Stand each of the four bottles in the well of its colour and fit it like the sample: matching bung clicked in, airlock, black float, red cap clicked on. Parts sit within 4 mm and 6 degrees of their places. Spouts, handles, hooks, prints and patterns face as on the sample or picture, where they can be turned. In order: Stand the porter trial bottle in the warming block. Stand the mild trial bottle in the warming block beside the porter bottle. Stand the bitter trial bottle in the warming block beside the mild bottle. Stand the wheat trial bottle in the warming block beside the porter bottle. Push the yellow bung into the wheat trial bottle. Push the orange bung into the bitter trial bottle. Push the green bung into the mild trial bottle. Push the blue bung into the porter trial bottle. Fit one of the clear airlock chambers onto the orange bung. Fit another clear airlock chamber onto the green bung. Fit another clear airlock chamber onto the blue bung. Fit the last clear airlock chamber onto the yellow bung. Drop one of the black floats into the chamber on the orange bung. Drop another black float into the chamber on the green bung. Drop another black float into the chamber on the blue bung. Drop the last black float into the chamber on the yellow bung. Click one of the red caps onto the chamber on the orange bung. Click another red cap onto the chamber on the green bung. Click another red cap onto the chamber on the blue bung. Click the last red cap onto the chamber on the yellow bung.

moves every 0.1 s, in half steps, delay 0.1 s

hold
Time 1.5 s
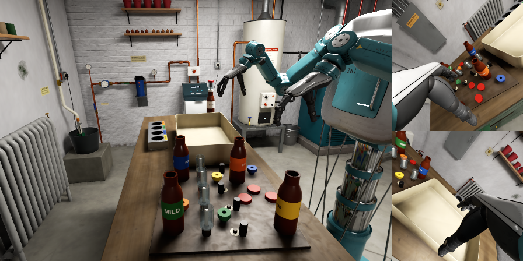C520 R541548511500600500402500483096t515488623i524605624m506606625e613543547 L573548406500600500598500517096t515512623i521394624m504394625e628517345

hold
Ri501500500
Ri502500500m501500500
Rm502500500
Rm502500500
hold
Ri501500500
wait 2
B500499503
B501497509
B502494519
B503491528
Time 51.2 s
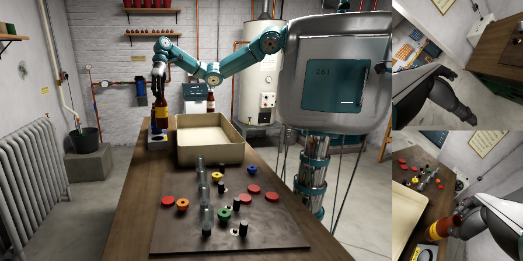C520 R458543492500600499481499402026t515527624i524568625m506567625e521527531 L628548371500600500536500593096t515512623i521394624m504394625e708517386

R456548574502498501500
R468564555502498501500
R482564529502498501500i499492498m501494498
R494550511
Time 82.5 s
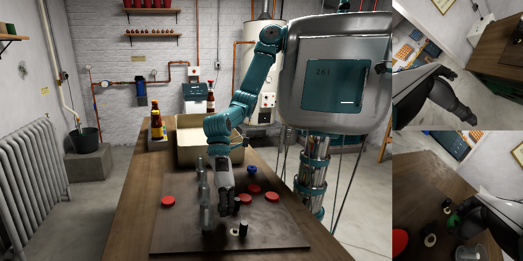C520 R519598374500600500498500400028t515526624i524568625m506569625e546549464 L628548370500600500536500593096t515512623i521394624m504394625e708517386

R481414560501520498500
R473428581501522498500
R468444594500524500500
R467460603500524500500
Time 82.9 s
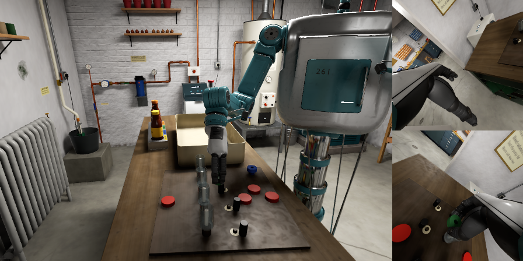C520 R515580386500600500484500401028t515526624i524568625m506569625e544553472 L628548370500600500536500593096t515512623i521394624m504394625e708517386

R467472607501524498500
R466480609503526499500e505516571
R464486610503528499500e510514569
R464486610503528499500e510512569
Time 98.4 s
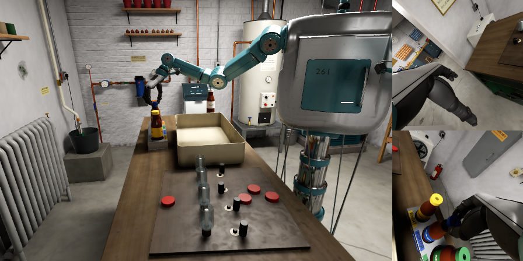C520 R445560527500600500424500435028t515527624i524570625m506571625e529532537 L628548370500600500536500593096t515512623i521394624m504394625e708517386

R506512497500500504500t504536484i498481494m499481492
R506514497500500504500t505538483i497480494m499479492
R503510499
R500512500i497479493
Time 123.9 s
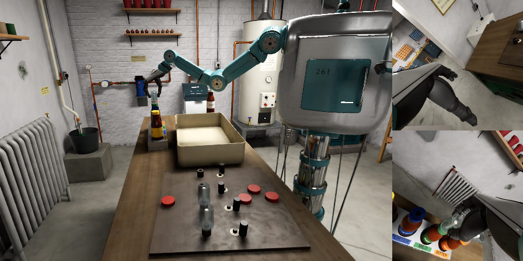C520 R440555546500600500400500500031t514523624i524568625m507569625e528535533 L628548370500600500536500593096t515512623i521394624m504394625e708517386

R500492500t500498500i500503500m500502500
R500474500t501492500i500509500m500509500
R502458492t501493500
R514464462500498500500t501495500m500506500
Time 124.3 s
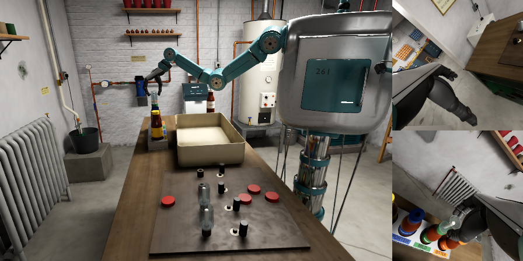C520 R441551546500600500400500500041t514519624i524575625m507575625e528534534 L628548370500600500536500593096t515512623i521394624m504394625e708517386

R528482427500496500500
R538500404500494500500
R540510396500492500500i499500500
R541516395500492500500
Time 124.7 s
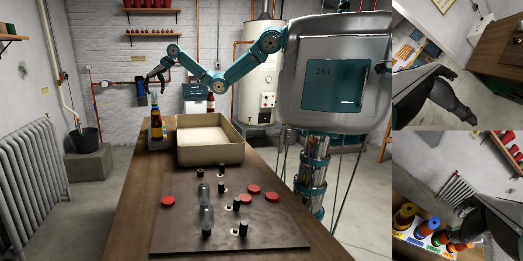C520 R447548531500600501400500497048t515516624i524578625m507578625e530538531 L628548370500600500536500593096t515512623i521394624m504394625e708517386

R541516395498490499500
R541518395498490499500
R540518396498490499500
R541518395498490499500
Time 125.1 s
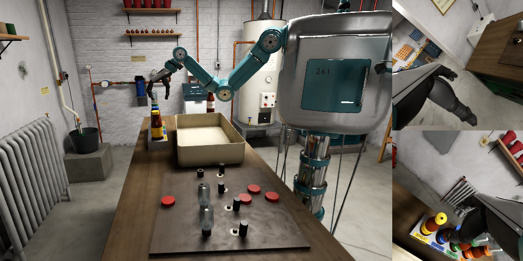C520 R456552509500600501400500490048t515515624i523578625m507578625e535546525 L628548370500600500536500593096t515512623i521394624m504394625e708517386

R541518395498488499500
R540518396498488499500
R540518396498490499500
R538518396500490500500
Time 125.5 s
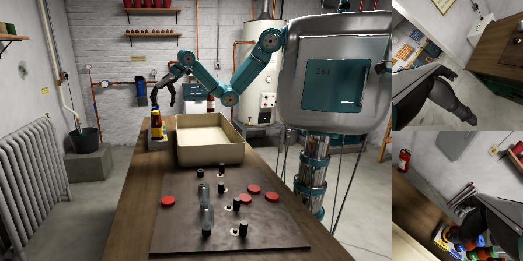C520 R464555487500600500402500482048t515515624i523578625m507578625e538551519 L628548370500600500536500593096t515512623i521394624m504394625e708517386

R541518395500488500500
R540516396498488499500
R540516396498488499500
R540518396498488499500
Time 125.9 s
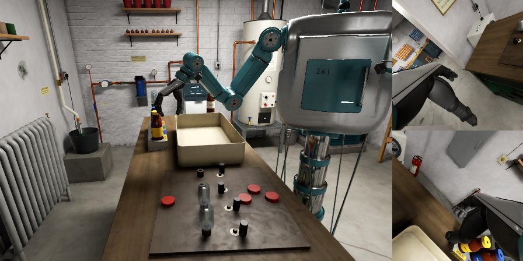C520 R473559465500600500403500474048t515515624i523578625m507578625e540554511 L628548370500600500536500593096t515512623i521394624m504394625e708517386

R541518395500488500500
R541518395500488500500
R540518396498490499500
R540518396498490499500
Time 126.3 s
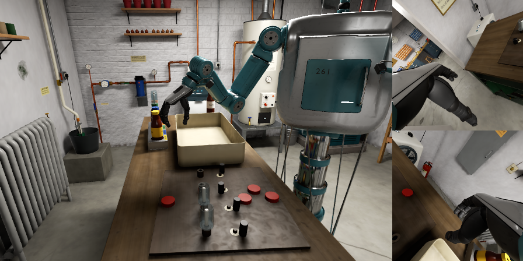C520 R482563443500600501406500466048t515515624i523578625m507578625e540556500 L628548370500600500536500593096t515512623i521394624m504394625e708517386

R540516396500488500500
R541516395500488500500
R541518395498490499500
R540518396498490499500
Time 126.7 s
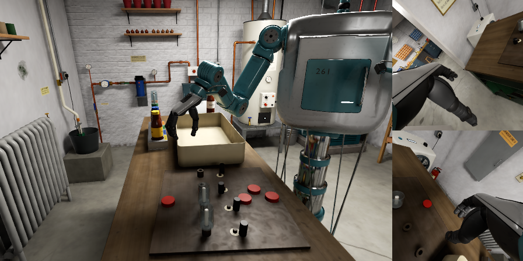C520 R490566421500600501409501459048t515515624i523578625m507578625e541556488 L628548370500600500536500593096t515512623i521394624m504394625e708517386

R541518397498490499500
R541522397499490502500
R539526398499492502500
R535532405498492499500
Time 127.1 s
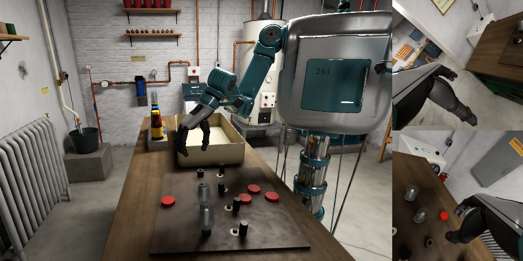C520 R499571399500600501412500453048t515515624i523578625m507578625e545554474 L628548370500600500536500593096t515512623i521394624m504394625e708517386

R532540420498494499500
R521544448
R510542478
R503528495
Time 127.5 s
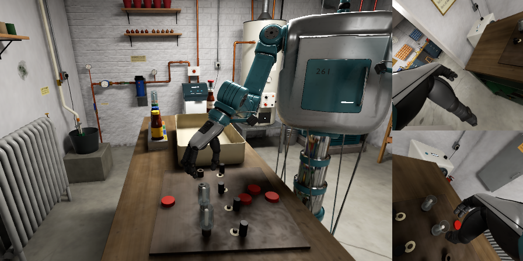C520 R505579385500600501413501450048t515515624i523578625m507578625e549551463 L628548370500600500536500593096t515512623i521394624m504394625e708517386

R500514500
hold
hold
hold
R499514502e487500511
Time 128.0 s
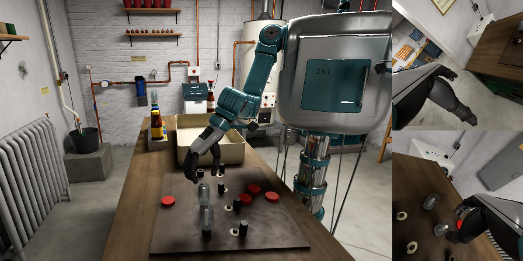C520 R505582385500600500413500450048t515515624i523578625m507578625e550551464 L628548370500600500536500593096t515512623i521394624m504394625e708517386

R499530502t500503500i500497500m500498500e488502514
R499540502i500499500m500499500
R500538500t501511499i500495500m499496500
R500534500t500502500i500497500
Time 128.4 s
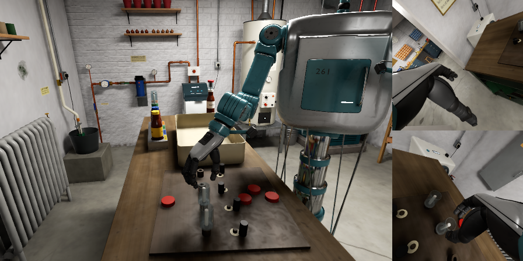C520 R505587385500600500413500450045t515517624i523577625m507577625e549552466 L628548371500600500536500593096t515512623i521394624m504394625e708517386

R500528500t501508499i500495500m500496500
R500516500t500497500i501500500m500499500
R500506500i500501500
hold
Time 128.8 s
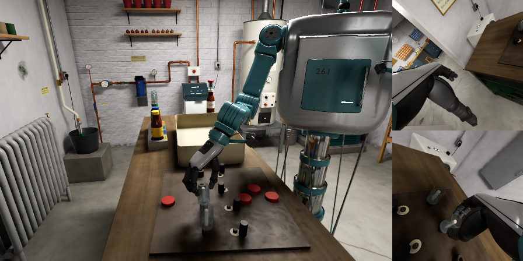C520 R505592385500600500413500450034t516524624i524573625m506574625e549553466 L628548370500600500536500593096t515512623i521394624m504394625e708517386

Rt500501500i500497500m500498500
Rt500504500i500495500m500496500
hold
Ri500495500m500496500
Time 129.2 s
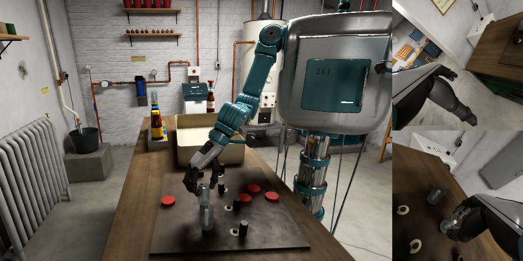C520 R505593385500600500413500450035t515522624i524571625m506572625e550553466 L628548370500600500536500593096t515512623i521394624m504394625e708517386

Rt500498500i501500500m500496500
Ri500501500m500496500
Rt500504500i499497500m500499500
Rt501514498i499492499m500497499
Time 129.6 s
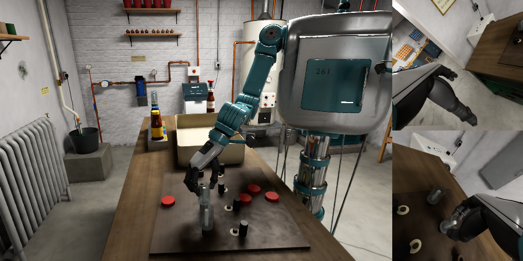C520 R505593385500600500413500450033t515521624i524570625m506568625e550553466 L628548370500600500536500593096t515512623i521394624m504394625e708517386

R500498500t501516497i499492498m500496498
R500484500t501512497i499494498
R499468502t501513497i499493498m500494498
R493452517t501515496i499492498m500493498
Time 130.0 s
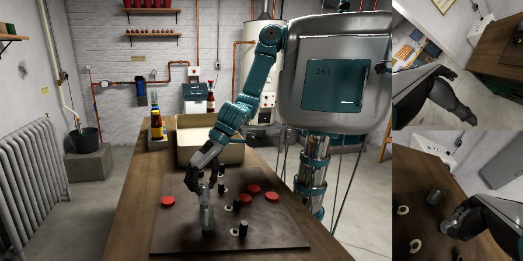C520 R505591385500600500413500450029t515524624i524568625m506568625e549553466 L628548370500600500536500593096t515512623i521394624m504394625e708517386

R485444537t501516496i499491498
R474448565500502500500t502517496i499490498m500492498
R465454586500506500500t502520495i498489497m500490497
R459462598500506500500t502522494i498488497m500489496
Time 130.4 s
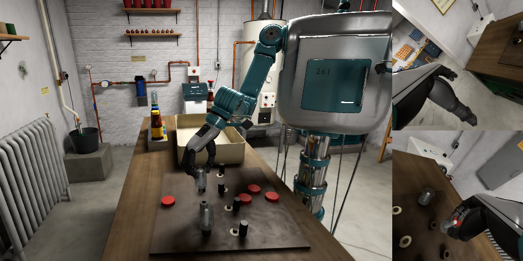C520 R502581392500600500413500451028t515525624i524568625m506568625e546553471 L628548370500600500536500593096t515512623i521394624m504394625e708517386

R458466600502506501500t503524493i498487496
R459468601503508499500m499489496
R459468601501508498500
R458468600500508500500
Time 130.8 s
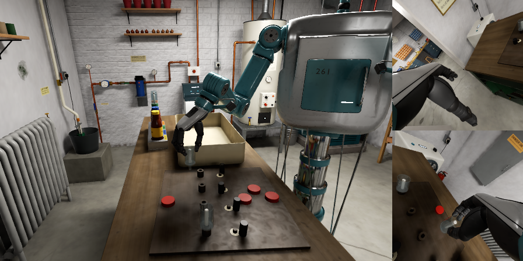C520 R493573413500600500411500455027t515525624i524567625m506568625e542555485 L628548370500600500536500593096t515512623i521394624m504394625e708517386

R458468600502508501500e479494568
R459470601503508499500
R459468601501508498500
R459468598500508500500
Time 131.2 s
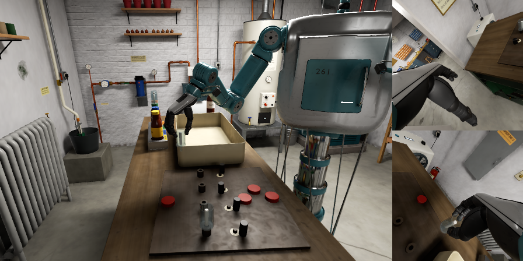C520 R484567434500600500408500460027t515525624i524567625m506567625e538554499 L628548371500600500536500593096t515512623i521394624m504394625e708517386

R458468600502508501500
R458468600502508501500
R459468601500508500500
R459468601500510500500
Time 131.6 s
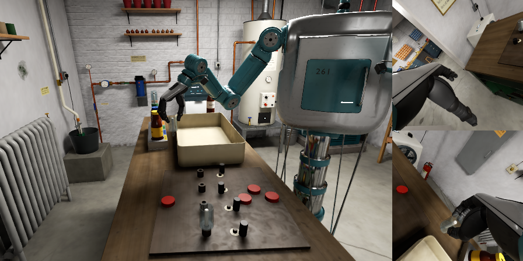C520 R475560455500600500406500465027t515525624i524567625m506567625e536552510 L628548370500600500536500593096t515512623i521394624m504394625e708517386

R459470601501510498500
R459470598503508499500
R459468598502508501500
R459468601502508501500
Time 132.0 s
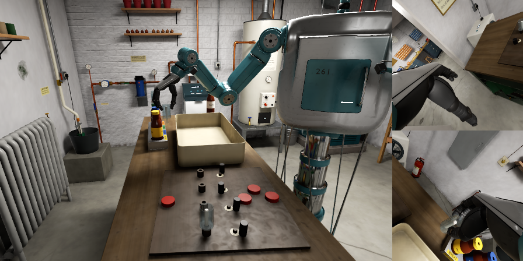C520 R466553476501600500404501471027t515525624i524567625m506567625e534549518 L628548370500600500536500593096t515512623i521394624m504394625e708517386

R459468601500508500500
R459470601500508500500
R458470600502508501500
R458470600502506501500
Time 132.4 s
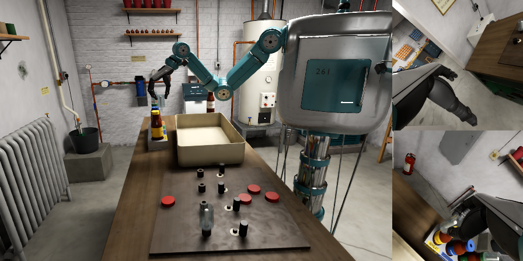C520 R458546497501600499403500477026t515525624i524567625m506567625e532544524 L628548370500600500536500593096t515512623i521394624m504394625e708517386

R458474600502506501500
R461486597502506501500
R464498588502506501500
R478518558
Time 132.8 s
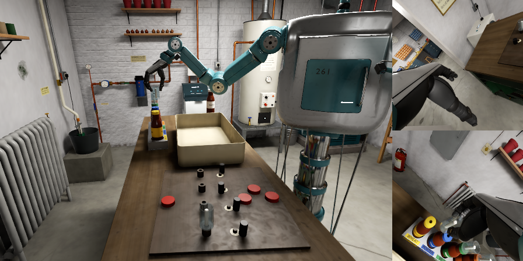C520 R449541518500600500402500481027t515525624i524567625m506567625e527537529 L628548370500600500536500593096t515512623i521394624m504394625e708517386

R489532528
R496528507
R500512500
hold
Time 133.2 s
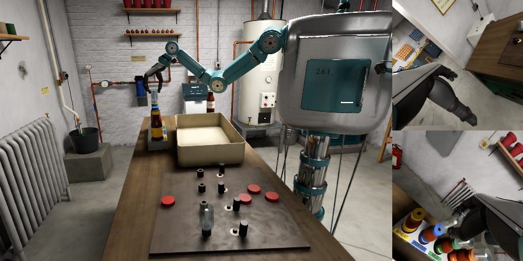C520 R445546526500600500402500482027t515525624i524567625m506567625e528537531 L628548370500600500536500593096t515512623i521394624m504394625e708517386

hold
R500500500
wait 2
R498508499
R498516499
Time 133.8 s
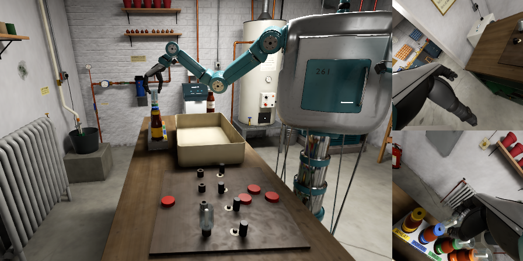C520 R445546526500600500402500482027t515525624i524567625m506567625e528537531 L628548370500600500536500593096t515512623i521394624m504394625e708517386

R498518499
R498514499
R500516500
R500520500
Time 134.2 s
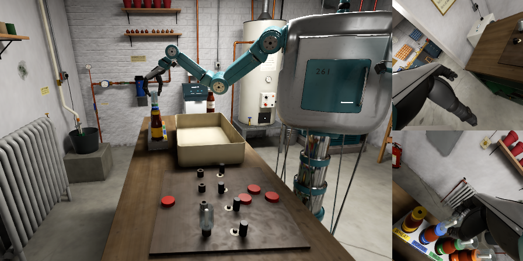C520 R445550526500600500402500482027t515525624i524567625m506567625e529538530 L628548370500600500536500593096t515512623i521394624m504394625e708517386

R502526501
R500528500
R500532500
R500534500
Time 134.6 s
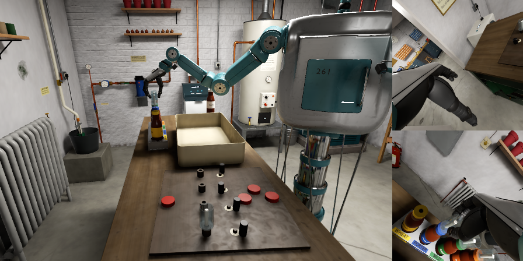C520 R445552526499600500402499482027t515525624i524567625m506567625e530539530 L628548370500600500536500593096t515512623i521394624m504394625e708517386

R500534500
R500534500
hold
hold
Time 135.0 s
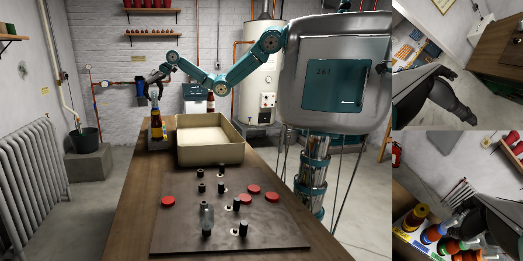C520 R445555526499600501402499482027t515525624i524566625m506567625e531541530 L628548370500600500536500593096t515512623i521394624m504394625e708517386

R499526502
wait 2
R501512503t501512497i499494498m500495498
R501500503t500499500i500500501m500499500
R499498502i500501500m500501500
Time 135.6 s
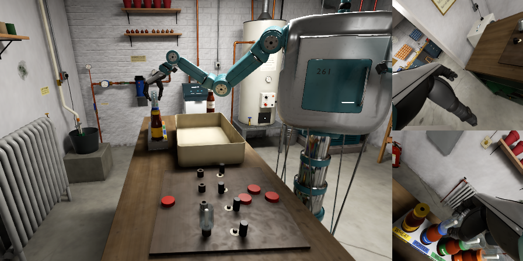C520 R445555526499600501402499482027t515525624i524567625m506567624e531541530 L628548370500600500536500593096t515512623i521394624m504394625e708517386

R500498500t500499500i500501500m500501500
R503496499t500499500i500502500m500502500
R500492500t500498500i500503500m500503500
R500474500t500492500i500510500m500509500
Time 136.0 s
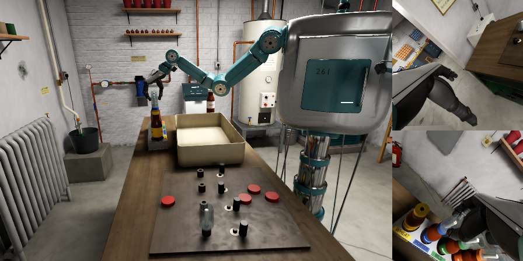C520 R445555526500600500402500482032t515522624i524569625m506569625e531540530 L628548370500600500536500593096t515512623i521394624m504394625e708517386

R503458495t500494500i500508500
R515464460500498500500m501506500
R527482424500494500500
R535500401498492499500
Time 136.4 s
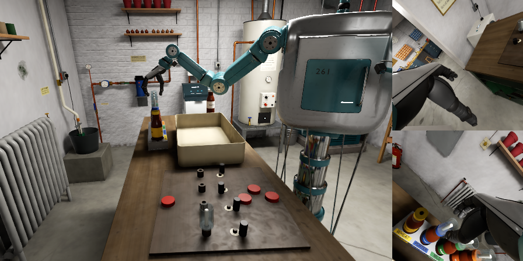C520 R446548523500600500402500482047t515516624i524577625m506578625e529539530 L628548371500600500536500593096t515512623i521394624m504394625e708517386

R536510395498490499500
R539516394498488499500
R538516396500488500500
R539518394500488500500
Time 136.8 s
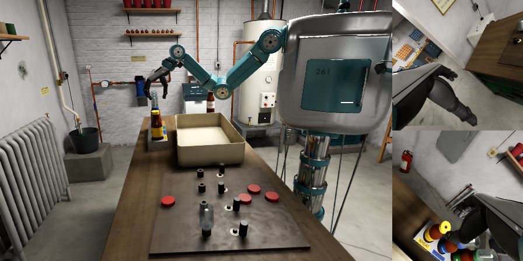C520 R454549502500600500403500475047t515515624i524578625m507578625e532544524 L628548370500600500536500593096t515512623i521394624m504394625e708517386

R537518393498486499500
R537518393498486499500e502512476
R538518396498486499500e500508475
R538518396500486500500e499508468
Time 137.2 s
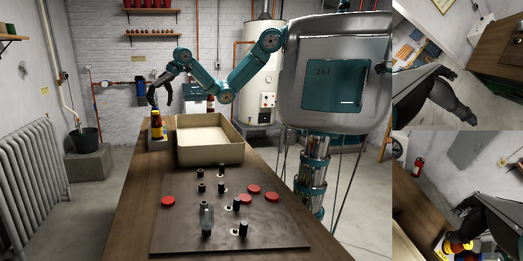C520 R462553479500600500406500466047t515515624i524578625m507578625e533548518 L628548370500600500536500593096t515512623i521394624m504394625e708517386

R536516395498484499500
R539516394498484499500
R539518394498484499500
R538518396500486500500
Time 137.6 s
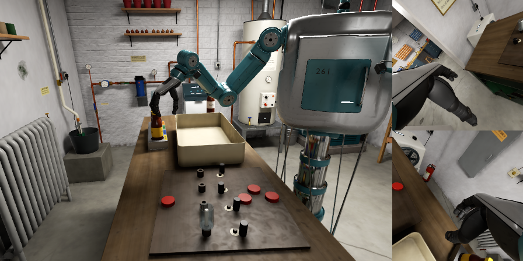C520 R471557457500600500410500456047t515515624i524578625m507578625e533550511 L628548370500600500536500593096t515512623i521394624m504394625e708517386

R538518396500486500500
R537516393498484499500
R537516393498484499500
R538518396498484499500
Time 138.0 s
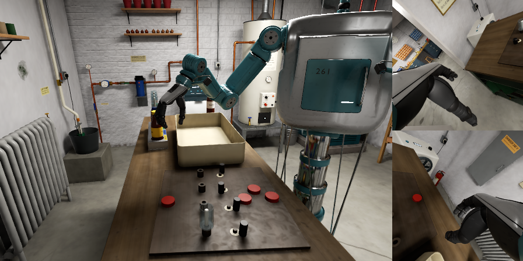C520 R479560435500600501415501447047t515515624i524578625m507578625e532550500 L628548370500600500536500593096t515512623i521394624m504394625e708517386

R538518396499486502500
R539516394499486502500
R539516394498486499500
R539518394498486499500
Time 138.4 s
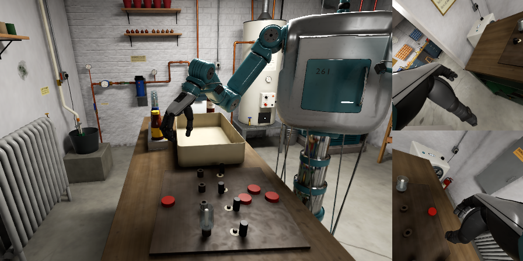C520 R487564413500600501421500438047t515515624i524578625m507578625e533550486 L628548371500600500536500593096t515512623i521394624m504394625e708517386

R536518395500486500500
R538518396500486500500
R539518394497488501500
R539520394497488501500
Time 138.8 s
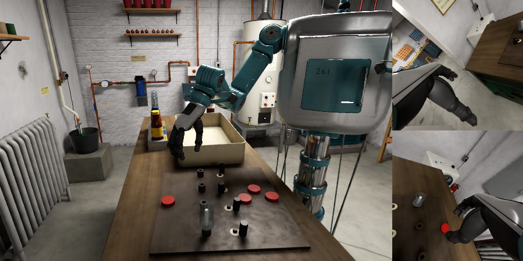C520 R495568390500600501428501430048t515515624i524578625m507578625e536546470 L628548370500600500536500593096t515512623i521394624m504394625e708517386

R537524397498488499500
R535534405498490499500
R531542417499492502500
R519546447499494502500
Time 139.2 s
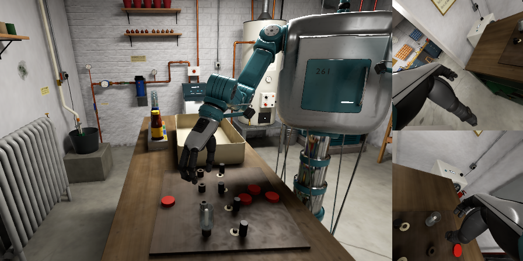C520 R503573369501600501434501425048t515515624i524578625m507578625e541540455 L628548370500600500536500593096t515512623i521394624m504394625e708517386

R508542477
R500530496
R500514500
hold
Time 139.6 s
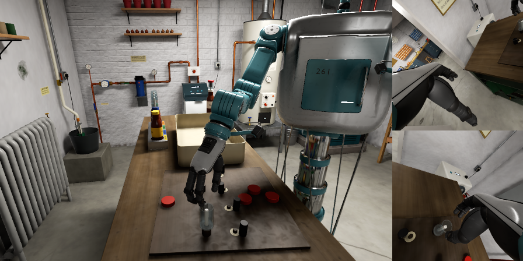C520 R506581362500600501436500423048t515515624i524578625m507578625e544537449 L628548371500600500536500593096t515512623i521394624m504394625e708517386

hold
hold
hold
R497514501
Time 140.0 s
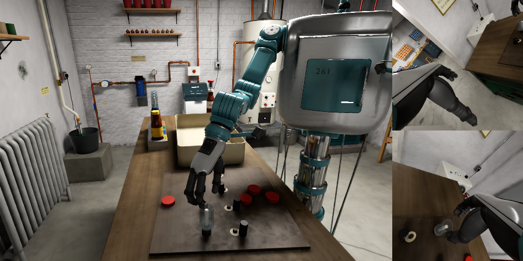C520 R506582362500600500436500423048t515515624i524578625m507578625e544537449 L628548370500600500536500593096t515512623i521394624m504394625e708517386

R500530500t500503500i500497500m500498500
R502540501i500499500m500499500
R500540500t501511499i499495500m500496500
R500534500t500502500i500498500
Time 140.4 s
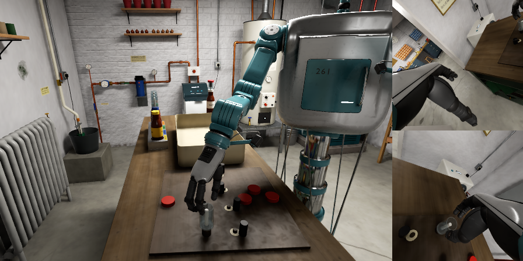C520 R506588362500600500436500423044t515518624i524576625m507577625e545538449 L628548370500600500536500593096t515512623i521394624m504394625e708517386

R501526498t500508499i499495500m500496500
R502516501t499497501i500501500m500499501
Ri500501500
Rm500501500
